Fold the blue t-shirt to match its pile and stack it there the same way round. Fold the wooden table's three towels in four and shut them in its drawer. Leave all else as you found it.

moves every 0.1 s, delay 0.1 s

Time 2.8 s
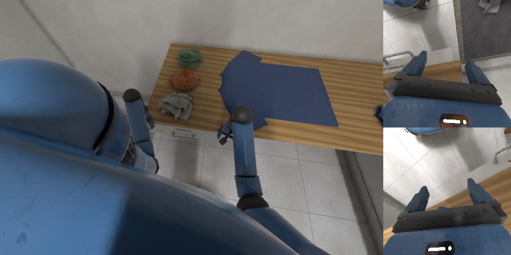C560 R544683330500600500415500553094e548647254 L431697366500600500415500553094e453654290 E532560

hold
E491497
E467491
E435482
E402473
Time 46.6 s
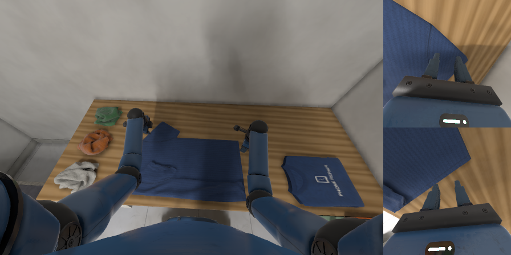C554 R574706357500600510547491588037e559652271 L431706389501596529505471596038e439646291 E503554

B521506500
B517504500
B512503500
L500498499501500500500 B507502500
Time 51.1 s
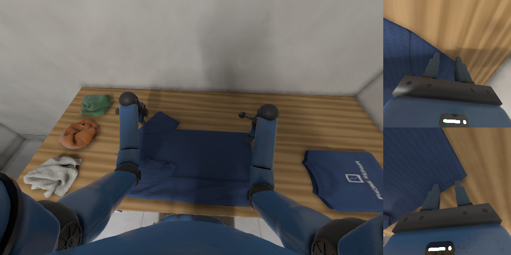C554 R574679357500599510547491588037e559650278 L430679390501595530505470595038e439644295 E503554

R500500500
hold
hold
R499500501500504500500 L503500501499500500500
R499500503499509501500 L506500503497500500500
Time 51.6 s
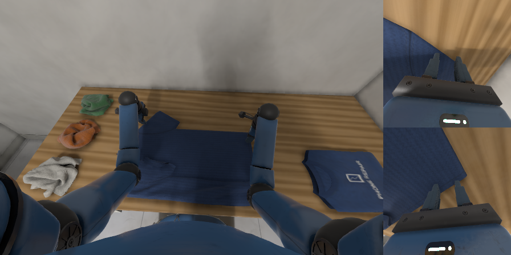C554 R574679357500599510547491588037e559650278 L430679390501595530505470595038e439644296 E503554

R498500505498513501500 L509500505496500500500
R497500506498516502503 L511501506495500500500
R496501506498517502500 L512501507494500501500
R497500506498518501504 L513500507494500501503
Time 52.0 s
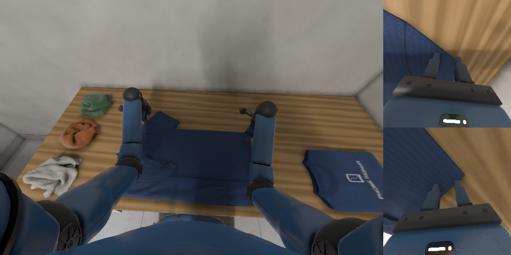C554 R573679359500600507565495576037e559649281 L435679392501597523505477597038e440641300 E503554

R497500506499518501500 L513500507495500500500
R497500506499517501505 L512500507495500500500
R497500506498516501500 L511501506495500500500
R497501506498515501500 L510501506495500500504
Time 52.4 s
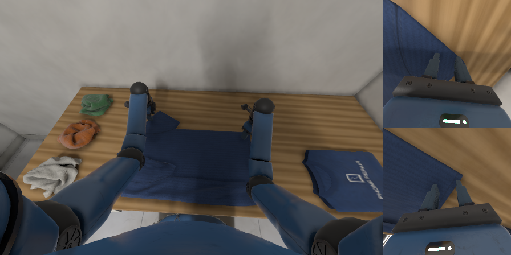C554 R571679362500600505583497556042e559647284 L440679395500599515505485599038e442636307 E503554

R497502505499514501500 L510501505496500500500
R497501505499513500500 L510500505496501500505
R498500504499512500500 L509501504496501500500
R498500503499511501504 L507501504497500500500
